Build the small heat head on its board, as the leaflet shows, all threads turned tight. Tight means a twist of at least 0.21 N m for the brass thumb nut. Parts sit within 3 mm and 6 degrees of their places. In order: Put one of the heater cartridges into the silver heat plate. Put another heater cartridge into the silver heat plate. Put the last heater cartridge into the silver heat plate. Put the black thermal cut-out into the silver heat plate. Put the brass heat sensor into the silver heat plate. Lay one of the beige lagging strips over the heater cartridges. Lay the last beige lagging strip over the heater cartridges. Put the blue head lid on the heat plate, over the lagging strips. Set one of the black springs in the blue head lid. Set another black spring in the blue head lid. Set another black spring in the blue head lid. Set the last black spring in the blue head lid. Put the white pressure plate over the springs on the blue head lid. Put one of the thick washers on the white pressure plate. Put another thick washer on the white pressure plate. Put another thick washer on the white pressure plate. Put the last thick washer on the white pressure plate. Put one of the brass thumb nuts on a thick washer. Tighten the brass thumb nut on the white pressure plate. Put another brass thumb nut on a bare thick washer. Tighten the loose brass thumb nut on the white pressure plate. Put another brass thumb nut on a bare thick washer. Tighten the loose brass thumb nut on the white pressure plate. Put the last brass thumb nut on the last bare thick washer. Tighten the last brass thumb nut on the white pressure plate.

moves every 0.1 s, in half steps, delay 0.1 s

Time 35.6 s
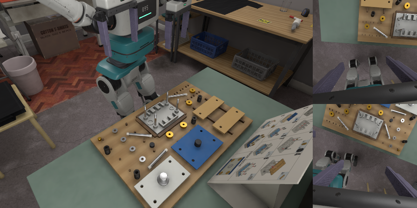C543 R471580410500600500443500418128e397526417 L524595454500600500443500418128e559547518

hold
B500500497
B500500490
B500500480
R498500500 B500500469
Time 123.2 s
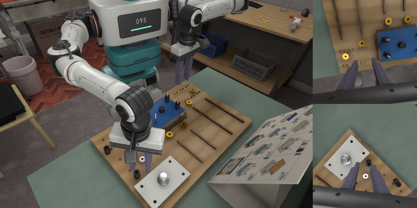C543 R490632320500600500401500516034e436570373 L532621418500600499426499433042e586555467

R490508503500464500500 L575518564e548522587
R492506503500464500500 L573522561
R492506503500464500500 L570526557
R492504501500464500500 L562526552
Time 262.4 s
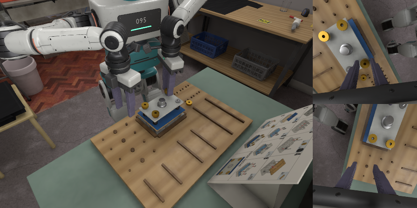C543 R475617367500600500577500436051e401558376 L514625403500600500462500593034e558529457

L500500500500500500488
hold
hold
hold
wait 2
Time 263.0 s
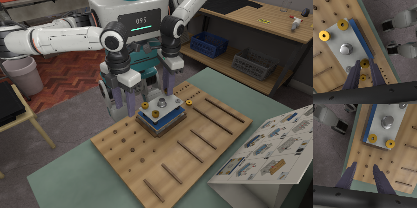C543 R475617367500600500577500436051e401558376 L514625403500600500462500592026e558529457

L500500500500508500500
L500500500500546500500
L500500500500588500500
L500500500500606500500
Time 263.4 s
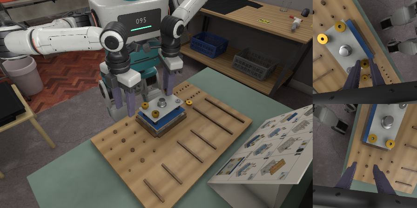C543 R475617367500600500577500436051e401558376 L514625403500600500469500595026e559530457

L500500500500608500500
L500500500500608500500
L500500500500610500500
L500500500500610500500
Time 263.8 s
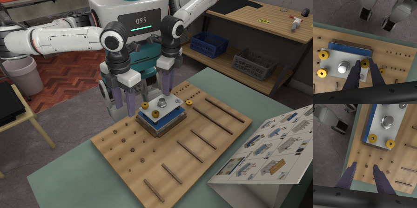C543 R475617367500600500577500436051e401558376 L514625403500600500546500589026e564537455

L500500500500608500500
L500500500500608500500e511522495
L500500500500608500500
L500500500500608500500
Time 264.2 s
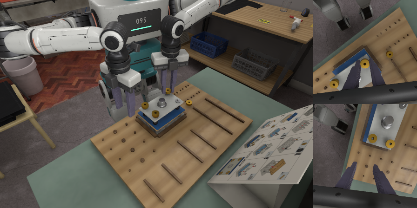C543 R475617367500600500577500436051e401559376 L514625403500600500597500525026e568543454

L500500500500610500500
L500500500500610500500
L500500500500608500500
L500500500500608500500e503516494
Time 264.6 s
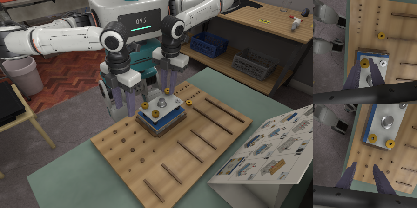C543 R475617367500600500577500436051e401559376 L514625403500600500577500437026e570549453

L500500500500610500500
L500500500500610500500
L500500500500608500500
L500500500500608500500
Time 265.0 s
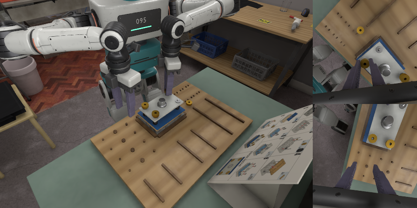C543 R475617367500600500577500436051e401558376 L514625403500600500505500400026e571554452

L500500500500610500500
L500500500500610500500e499510496
L500500500500608500500
L500500500500608500500
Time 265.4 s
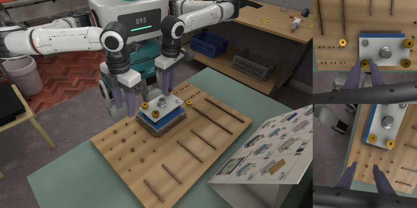C543 R475618367500600500577500436051e401559376 L514625403500600500437500422026e572557451

L500500500500610500500
L500500500500610500500
L500500500500608500500
L500500500500608500500
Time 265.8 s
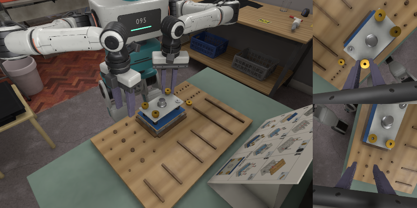C543 R475617367500600500577500436051e401559376 L514625403500600500400500505026e572561450

L500500500500602500500e498504498
L500500500500562500500
L500500500500522500500
hold
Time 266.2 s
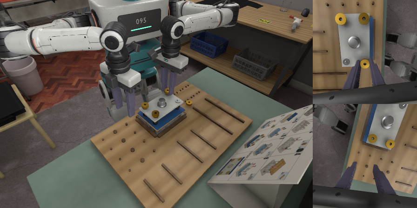C543 R475618367500600500577500436051e401559376 L514625403500600500425500566026e572563450

hold
L500500500500498500510
L500500500500498500508
L500500500500500500500
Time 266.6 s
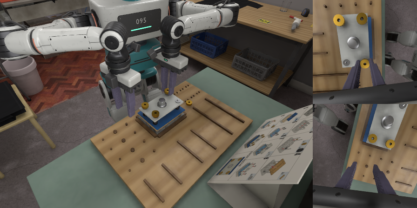C543 R475617367500600500577500436051e401559376 L514625403500600500426500568026e572563450

hold
hold
hold
L500500500500492500500
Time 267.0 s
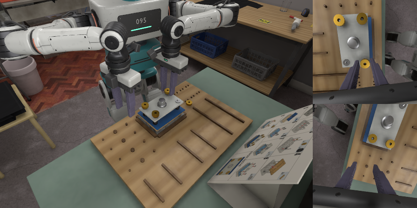C543 R475617367500600500577500436051e401559376 L514625403500600500426500568034e572563450

L500500500500454500500
L500500500500412500500
L500500500500394500500
L500500500500392500500
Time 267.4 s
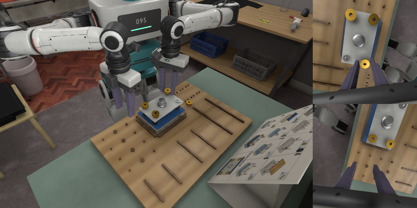C543 R475617367500600500577500436051e401559376 L514625403500600500412500548034e572562450

L500500500500392500500
L500500500500390500500e498480504
L500500500500390500500
L500500500500392500500
